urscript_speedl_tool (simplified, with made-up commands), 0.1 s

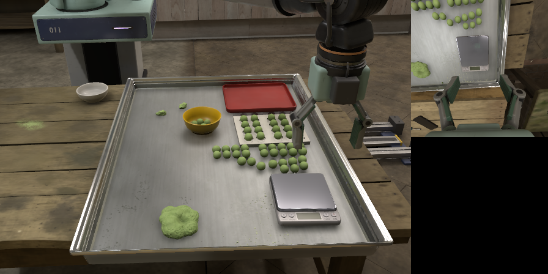R 187 349 537, 0 100 0, 100 0 -1, 80. Camera 494, -1 53 85, 100 2 0

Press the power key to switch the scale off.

halt
